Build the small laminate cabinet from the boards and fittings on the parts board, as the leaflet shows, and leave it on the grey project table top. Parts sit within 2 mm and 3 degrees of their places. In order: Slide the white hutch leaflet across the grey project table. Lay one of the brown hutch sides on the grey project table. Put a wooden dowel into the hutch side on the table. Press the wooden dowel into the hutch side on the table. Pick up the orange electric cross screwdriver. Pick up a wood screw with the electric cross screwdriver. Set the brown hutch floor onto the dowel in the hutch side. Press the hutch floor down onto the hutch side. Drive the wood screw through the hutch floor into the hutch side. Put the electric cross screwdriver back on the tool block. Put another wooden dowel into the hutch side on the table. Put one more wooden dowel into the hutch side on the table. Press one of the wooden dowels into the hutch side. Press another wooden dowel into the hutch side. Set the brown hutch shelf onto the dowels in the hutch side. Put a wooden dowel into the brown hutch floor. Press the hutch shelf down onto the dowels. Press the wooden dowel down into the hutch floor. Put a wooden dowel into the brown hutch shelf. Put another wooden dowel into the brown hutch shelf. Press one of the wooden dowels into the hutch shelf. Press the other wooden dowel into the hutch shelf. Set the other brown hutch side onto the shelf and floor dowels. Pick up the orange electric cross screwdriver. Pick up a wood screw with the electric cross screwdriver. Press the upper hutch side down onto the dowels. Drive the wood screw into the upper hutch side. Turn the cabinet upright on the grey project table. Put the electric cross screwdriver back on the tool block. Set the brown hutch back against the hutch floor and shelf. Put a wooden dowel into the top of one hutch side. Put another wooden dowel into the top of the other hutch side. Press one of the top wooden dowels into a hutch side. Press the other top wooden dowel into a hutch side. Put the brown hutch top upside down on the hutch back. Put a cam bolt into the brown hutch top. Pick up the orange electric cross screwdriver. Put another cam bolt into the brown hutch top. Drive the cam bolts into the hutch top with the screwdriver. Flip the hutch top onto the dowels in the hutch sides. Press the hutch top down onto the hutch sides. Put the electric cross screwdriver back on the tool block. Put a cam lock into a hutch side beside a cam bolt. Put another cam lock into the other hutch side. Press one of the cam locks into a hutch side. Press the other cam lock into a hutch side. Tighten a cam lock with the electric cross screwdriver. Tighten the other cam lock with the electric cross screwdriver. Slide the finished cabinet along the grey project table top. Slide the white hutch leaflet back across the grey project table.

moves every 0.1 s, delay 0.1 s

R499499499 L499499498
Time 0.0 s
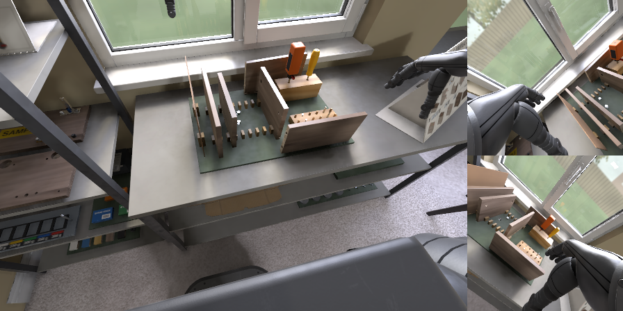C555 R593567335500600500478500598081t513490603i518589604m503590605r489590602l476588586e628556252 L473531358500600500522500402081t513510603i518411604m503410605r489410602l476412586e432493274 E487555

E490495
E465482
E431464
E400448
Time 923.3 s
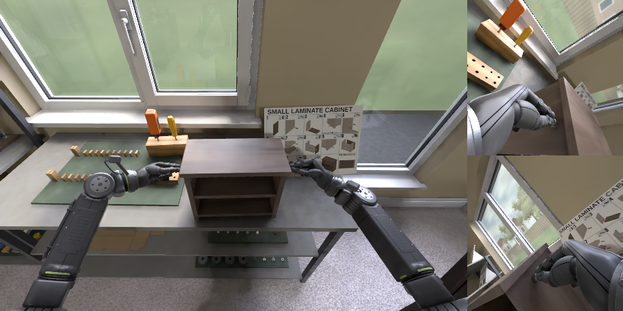C542 R548610358400502507506478597000t512536604i520542605m505543605r492534554l482533549e598612259 L458610356600501505505457410000t512464605i520458605m505456605r492466553l482467548e411616259 E500542

R495501499 L505502499r500500501l501500501
R494502500r500500499 L506503498
R494502500t501506499r500500499l500500499 L506503498
R494501499r500500499e500499502 L506501499
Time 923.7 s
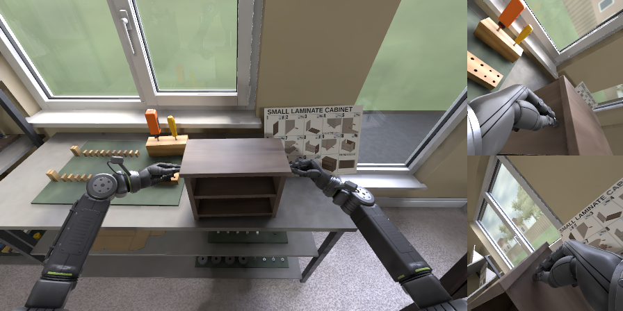C542 R546611358400502507506478597000t512536604i520542605m505543605r492534553l482534548e597612259 L459611356600501505505457410000t512465605i520458605m505456605r492466554l482467549e412616259 E500542

R495500499r500500499 L506500499
R495499499t500503499 L505499499
R495499499t501504498r500500501l501500501 L505500499t501495498m500502499
R494499499 L506500499t501494498i499502499r500500499l500500499
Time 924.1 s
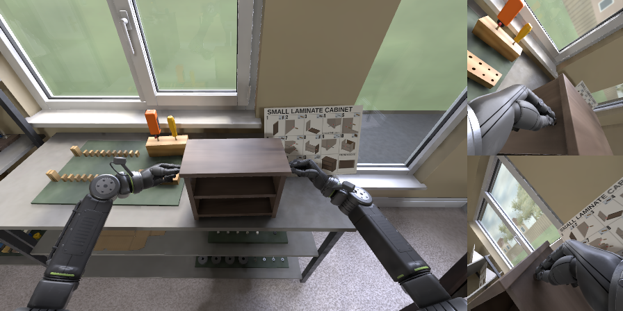C542 R545611358400502507506478597000t512537605i520542606m505544605r492534552l482534547e597612259 L461611356600501505505457410000t512464605i520458605m505456605r492466554l482467549e413617259 E500542

R493499499t501505498m500498499 L506500499t501493498i499503499m500503499
R493500499t501506498i499497499m500497499 L506500499t501492498r500500498l500500498
R492500499t501509497i499495498m500496498r500500498l500500498 L506500499t501493498
R492500499 L507500500t501497499i499501500m500501500
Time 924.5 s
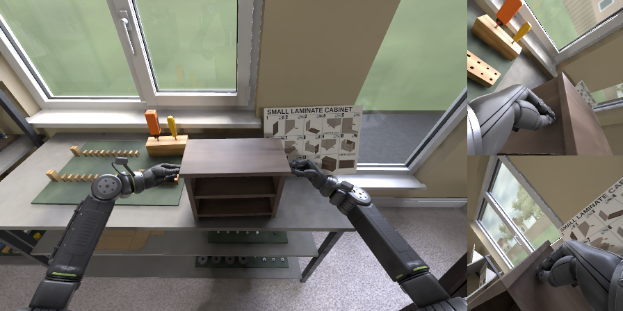C542 R544611358400502507506478597000t512538604i520542606m505544605r492534553l482534548e597612260 L462611356600501505505457410000t512464605i520459605m506457605r492466553l482467547e413617259 E500542

R492499499r500500498 L507500500t500496498m500502499r500500501l500500501
R493499499r500500498l500500498
Rt501504498i498497499m500497499r500501498l500501498 Lt501494498i500502499
Rt502507497i498495498m500496498 Lt501492498i499503499m499503499r500499499
Rr500501498l500501499 Li499503499r500499498l500500498
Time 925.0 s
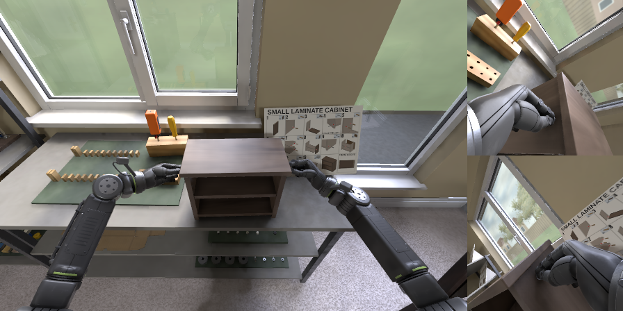C542 R544611358400502507506478597000t512539603i520543606m505544605r492535549l482534544e597612260 L462611357600501505505457410000t512464604i520459605m506457605r492466553l482467548e413617260 E500542

Lt501493498
Ri498493497l500500499 Lt501495498i500502499m500501499l500500499
Rr499501499 Lr500500501l501500501
Ri498494498 Lm500502499
R498499499i498496499 L503500499t501492497i499502499m500503498
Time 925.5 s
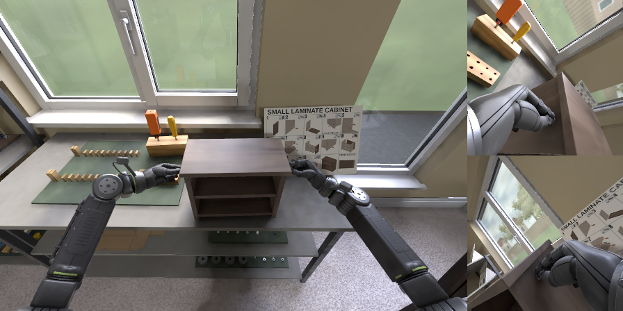C542 R544611358400502507506478597000t512539603i521541605m506544605r491536547l482535543e597612260 L462611357600501505505457410000t512464604i520460605m505457605r492465552l482467547e413617260 E500542

R505499500 L496500499r500500499l500500499
R512499500 L489500499t501491497i499502499m500503498r500500498
R518499500 L482500499r500500498l500500498
R520499499 L479499498t502491497r500500498l500499498
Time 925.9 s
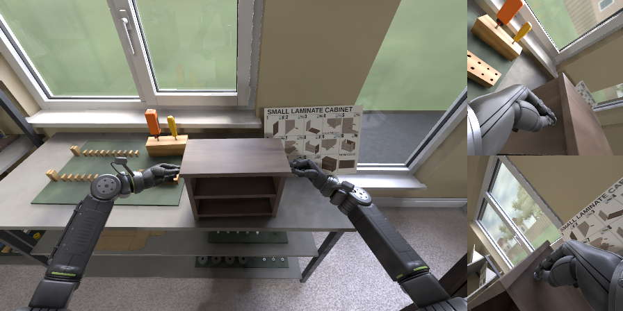C542 R546611358400502507506478597000t512539603i520542605m506544605r491536547l482535543e597612259 L460611356600501504504457410000t511464604i519460605m506457605r492465551l482467546e413617259 E500542

R520499499 L480499498r500499498
R516499499 L484499498t502495499i501500500m499501500r500500499
R511499499e498502500 L490499499i501500500r500500501l500500501
Re496503500 L495499499t501495499i500499500r500501502
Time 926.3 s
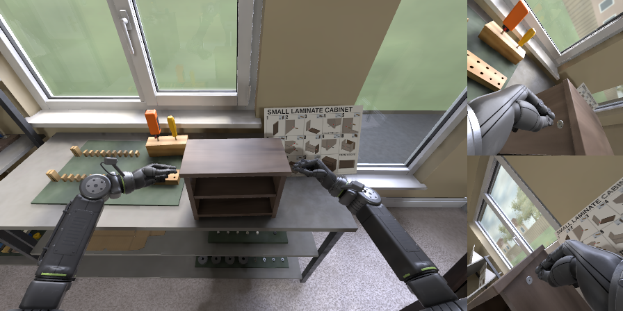C542 R552611358400502507506478597000t512539603i520542605m506544605r491536547l482535543e599611259 L454611356600501504505457410000t512464605i520460605m505457605r492465549l482466545e411616259 E500542

R501500499t501503499i499498499m499498499 Lt501497499r500501503l500501502
Rr500500501l500500501 Ll501501502
Rm500498499r500499502l501500502 Lt501497499i500499500r500500502l501501502
R500499499t501504499r500499502l501499502
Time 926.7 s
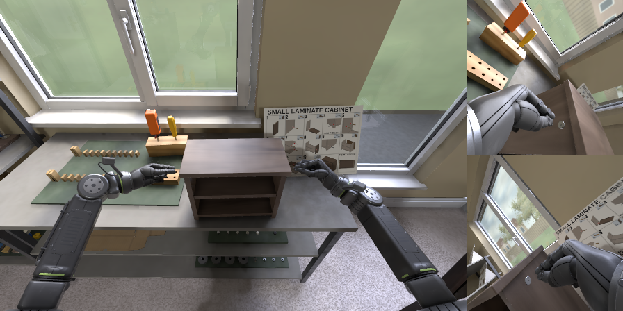C542 R552611358400502507506478597000t512537604i520541605m505544605r491536548l482535544e598612259 L453611356600501505505457410000t511465605i519460605m505457605r492466552l482467547e410616258 E500542

Rr500499502 Ll500500501
Rt501504499
Ri501500500r500500501l500500501
Rt500503499m499499500r500500501
Ri500501500r500500501l500500501
Ri500501500r500500501l500500501
Rm500499499r500500501
Rl501500501 Li501499500
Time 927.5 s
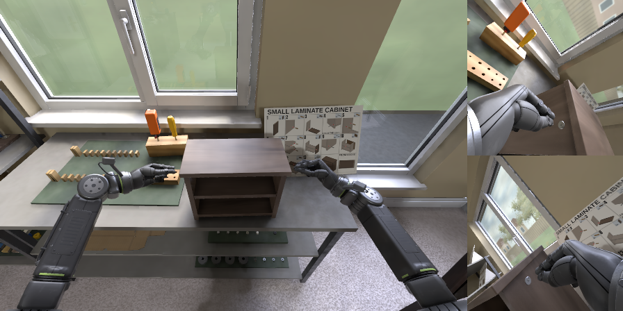C542 R552611358400502507506478597000t511537604i520540605m505544605r491535552l482534547e598612259 L453611356600501505505457410000t511465605i519460605m505457605r492466553l482467548e410616258 E500542

hold
Rm500498499
hold
hold
hold
hold
hold
hold
Li500499500
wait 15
Rt501503499
hold
hold
hold
Rt501504499l500500499
hold
hold
Rt500503499
Rl500500501
hold
hold
hold
hold
hold
Lt501495499
hold
Ri499499500 Lt501496499
Lt501497499
Lr500500501
hold
R501499501501501495500l501500499 L500499487
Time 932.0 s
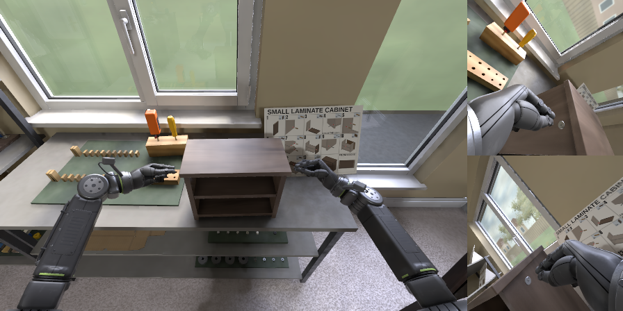C542 R552611358400502507506478597000t512537604i520542606m505544605r491535552l482534547e598612259 L453611356600501505505457410000t512464605i520459605m505457605r492466554l482467548e410616258 E500542

R502498503502501488500 L501497468
R503497505504502481500r500500499 L502496450
R504497506505503478500 L504495441
R505496507505503477500 L509495441
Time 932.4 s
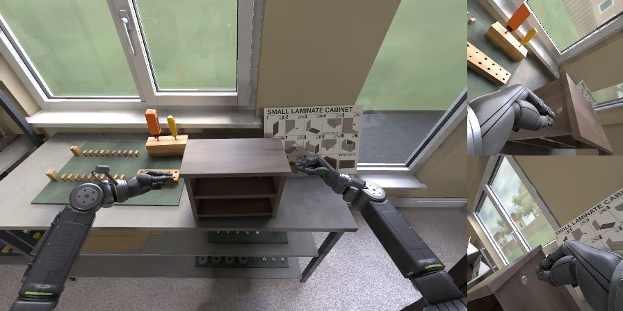C542 R553611359402515508504475597000t512537604i520542606m505544605r491535551l482534546e600609259 L454610346600502505505457410000t512464605i520459605m505457605r492466554l482467548e408617251 E500542

R506496507505503477500 L516495446e499504453
R508495508506504477500 L526494453500501499500
R510494508507504478500 L536494460
R512492508508504478500i499498499 L545493465
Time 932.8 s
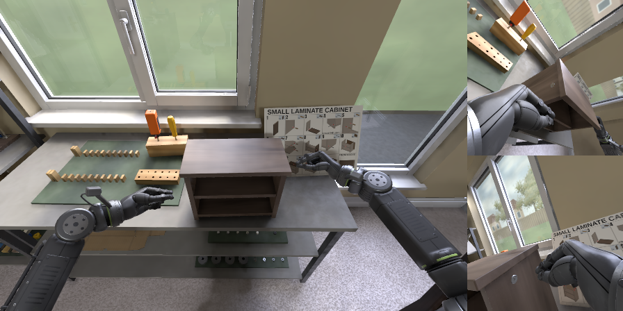C542 R555611363409540514501468595000t512537604i520542606m505544605r491535551l482534546e606603261 L459609329600501506506457410000t512464605i520459605m505457605r492466554l482467548e406618234 E500542

R513490507509504478500 L550493470
R513490507510504478500t501503498 L542493477
R513488506510505479500 L526495486
R514487506511505480500e516476501
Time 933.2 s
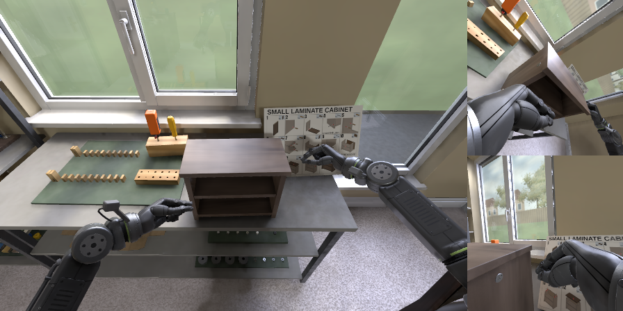C542 R560609366422559523496459591000t512537604i520542605m505544605r491535551l482534546e611596263 L474607320600501505505457410000t512464605i520459605m505457605r492466554l482467548e410620228 E500542

R514485506511505480500e515476500
R515483505512504480500e513477500
R515481504513504480500 L499500499
R515480503513503481500
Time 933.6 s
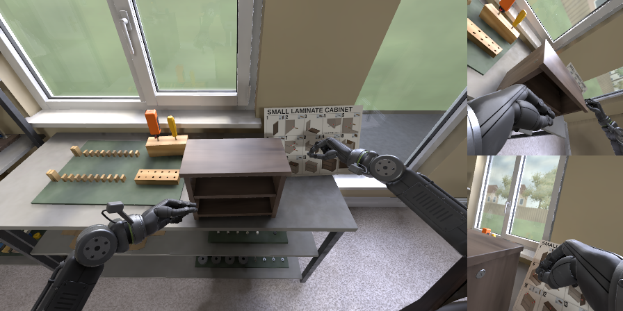C542 R566604368439571535490449586000t512537603i520542605m505544605r491535551l482534546e616588263 L476606319600501505505457410000t512464605i520459605m505457605r492466554l482467548e411621227 E500542

R515479502514503481500
R514478502514502481500
R513477501515502481500
R512476499515502482500
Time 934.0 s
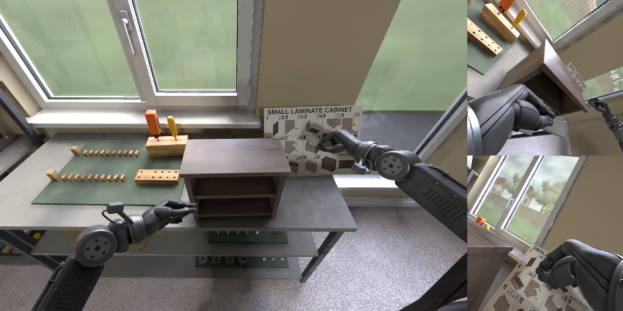C542 R571598370457576549480440577000t512537603i520542605m505544605r491535551l482534546e620582261 L476607319600501505504457410000t512464605i520459605m505457605r492466554l482467548e411621227 E500542

R511474498515501482500
R511474496515500482500
R509474495515499482500
R508474493516499482500
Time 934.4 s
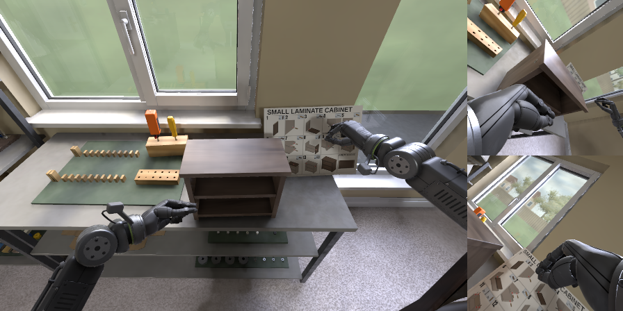C542 R576590370474574562468433567000t512537603i520542605m505544605r491535551l482534546e622579259 L476607319600501505504457410000t512464605i520459605m505457605r492466554l482467548e411621227 E500542

R507474492516498483500
R505474490516498483500
R504474489516497483500
R502475487515496482500
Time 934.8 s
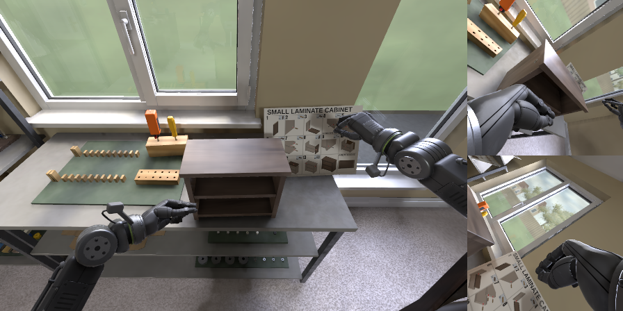C542 R579581368487566574452430553000t512537603i520542605m505544605r491535551l482534546e624575256 L476607319600501505504457410000t512464605i520459605m505457605r492466554l482467548e411621227 E500542

R501477485515495482500
R500478483514494482500
R499479481514493482500
R497481479513493482500
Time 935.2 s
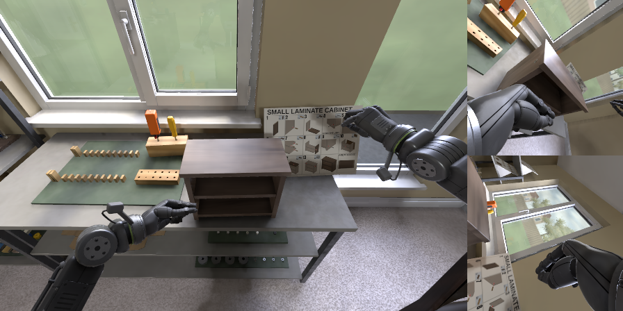C542 R580573364495554584435434538000t512537603i520542605m505544605r491535551l482534546e627569251 L476607319600501505504457410000t512464605i520459605m505457605r492466554l482467548e411621227 E500542

R496483478513492482500e507467484
R496486476512492483500e506469482 Le500501501
R496488474511491482500e504476480
R496492471510491482500
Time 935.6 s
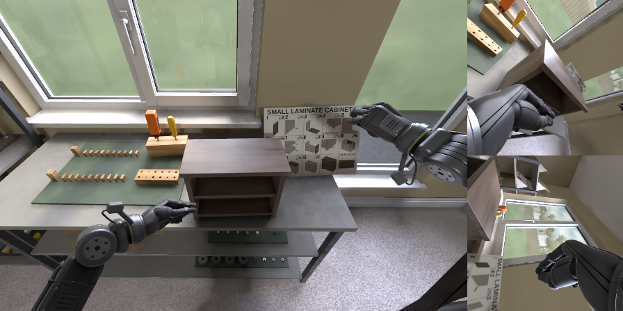C542 R579567357497541591420445523000t512537603i520542605m505544605r491535551l482534546e630558246 L476606319600501505504457410000t512464605i520459605m505457605r492466554l482467548e411621227 E500542

R494496470509490481500
R495499469508490481500
R495501469507490480500e501497476 Le499500500
R496503468506489480500
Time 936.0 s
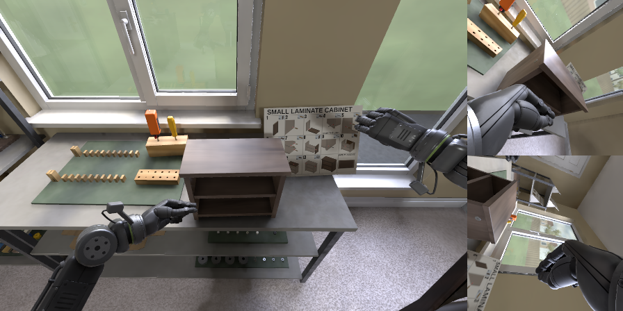C542 R578565348495532595408462508000t512537603i520542605m505544605r491535551l482534546e631554238 L476606319600501505504457410000t512464605i520459605m505457605r492466554l482467548e411621227 E500542

R496506467505489479500
R498509467503490480500
R499509470502492482500
R499507475501493485500
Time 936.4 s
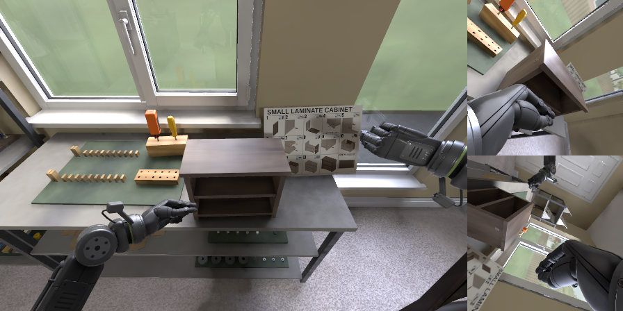C542 R577567337491528596401484496000t512537603i520542605m505544605r491535551l482534546e631552230 L476606319600501505504457410000t512464605i520459605m505457605r492466554l482467548e411621228 E500542

R499505482501495489500
R499503488501496493500
R499502493
R499501496500499498500
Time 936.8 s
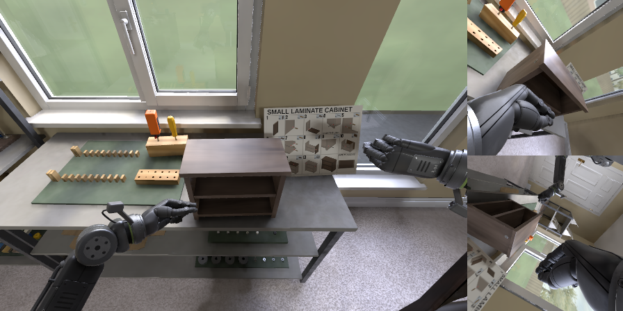C542 R577569332489528595401496490000t512537603i520542605m505544605r491535551l482534546e630550224 L476606319600501505504457410000t512464605i520459605m505457605r492466554l482467548e411621228 E500542

hold
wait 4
R499499498
R498499498 L499500499
hold
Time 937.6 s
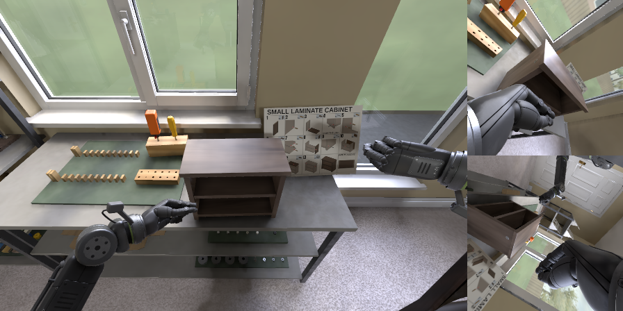C542 R577569331489528595401497490000t512537603i520542605m505544605r491535551l482534546e630550224 L476606319600501505505457410000t512464605i520459605m505457605r492466554l482467548e411621228 E500542

hold
R499499499
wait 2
Rt500502499i501500500
Rt500493502i502511503m501504501r500499503
Rt499477504i502527504m501518504r500497518l501496509
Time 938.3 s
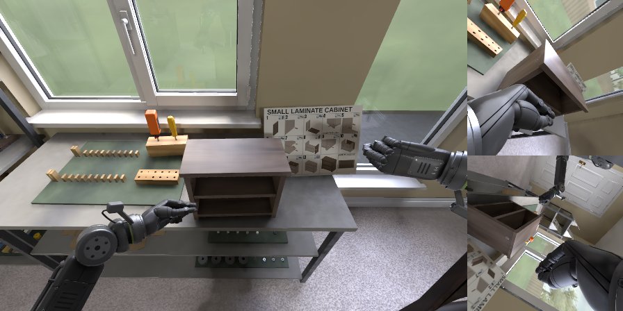C542 R576569331489528595401497490000t512537603i520542605m505544605r491535551l482534546e630550224 L476607319600501505505457410000t512464605i520459605m505457605r492466554l482467548e411621228 E500542

Rt497461502i499536501m500534503r498517544l500501530
Rt501465499i497531497m498534500r497547547l497527543
Rt502473496i498522496m498528497r498557528l492554530
Ri497513497l495548509
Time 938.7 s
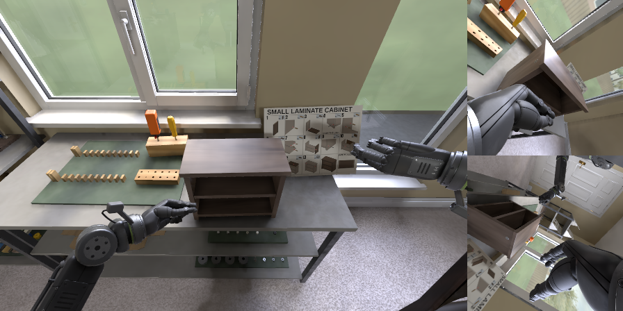C542 R576569331489528595401497490060t510503606i520576608m505575608r490550596l482535579e630550224 L476607319600501505505457410000t512464605i520459605m505457605r492466554l482467548e411621228 E500542

Rt501494498r501515499
Rr500505499l500508496
Rt500499500
B501505500
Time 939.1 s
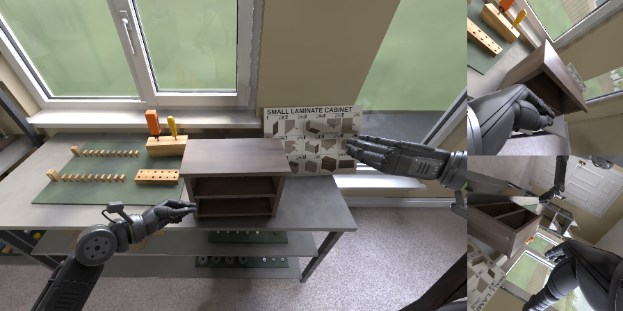C542 R576569331489528595401497490081t513490603i518587605m504590606r490589603l478581589e630550224 L476607319600501505505457410000t512464605i520459605m505457605r492466554l482467548e411621228 E500542

Rl499505498 B504511500
B506519500
Rl499505497 B508525500
Ri500502499 B509531500
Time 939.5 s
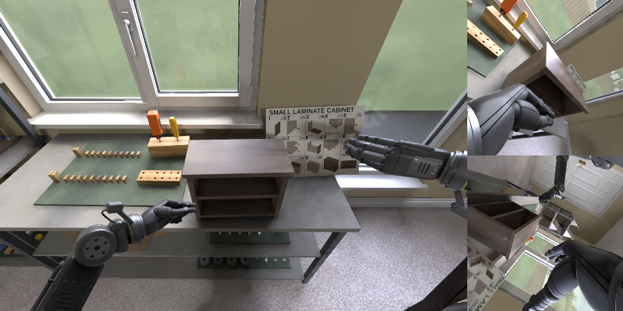C542 R576569331489528595401497490081t512489603i517587605m504590606r489590602l477585587e629550224 L475606320600501505505457410000t512464605i520459605m505457605r492466554l482467548e410621228 E500542

B511537500
B513543501
B515548501
B517553500
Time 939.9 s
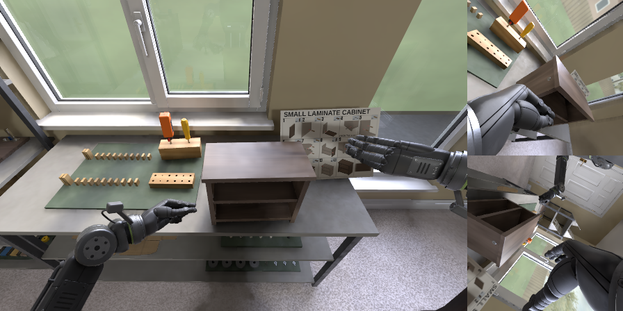C542 R576569331489528595401497489081t512489603i517586605m504590606r489590602l476588585e629550224 L475606319600501505505457410000t512464605i520459605m505457605r492466554l482467548e410621228 E500542

B518558500
B519561500
B520564501
B521567501
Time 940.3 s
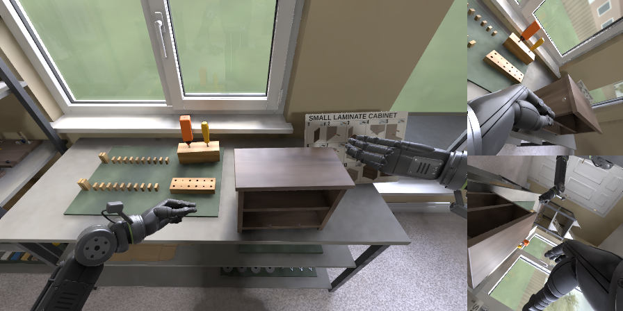C542 R576569331489528595401497490081t512489603i517585605m504590606r489590602l476588585e630550224 L475607319600501505505457410000t512464605i520459605m505457605r492466554l482467548e411621228 E500542

B522570501
B522571500
B523572500
B523573500
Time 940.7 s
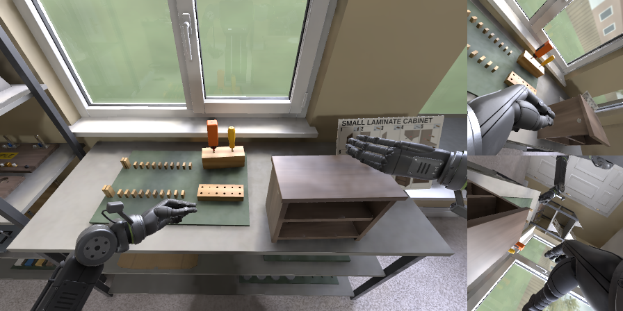C542 R576569331489528595401497490081t512489603i517585605m504590606r489590602l476588585e630550224 L476607319600501505505457410000t512464605i520459605m505457605r492466554l482467548e411621228 E500542

B522572501
B522571501
B522569501
B521568500
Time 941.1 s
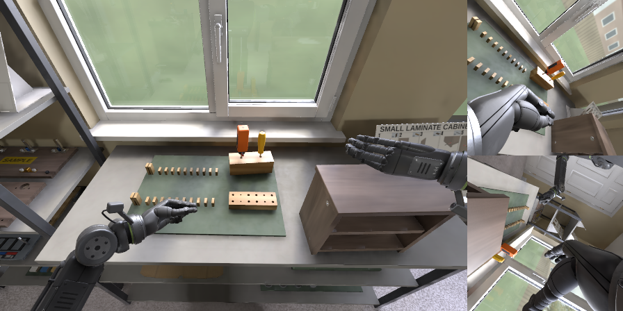C542 R576569331489528595401497490081t512489603i517585605m504590606r489590602l476588585e630550224 L476607319600501505504457410000t512464605i520459605m505457605r492466554l482467548e411621228 E500542

B520565500
B519561500
B518557501
B516553501
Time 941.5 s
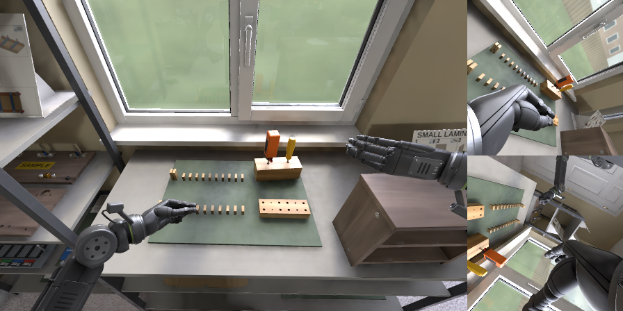C542 R576569331489528595401498490081t512489603i517585605m504590606r489590602l476588585e631550224 L476607319600501505504457410000t512464605i520459605m505457605r492466554l482467548e412621227 E500542

B515548500
B513543500
B512537500
B510531500
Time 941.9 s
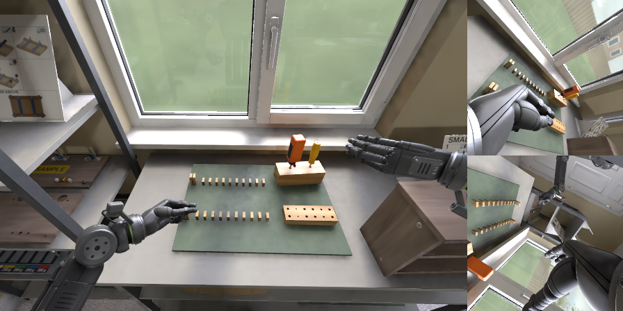C542 R576569331489528595401498490081t512489603i517585605m504590606r489590602l476588585e631550224 L476607319600501505504457410000t512464605i520459605m505457605r492466554l482467548e412621227 E500542

B508525500
B505519500
B503512500
hold
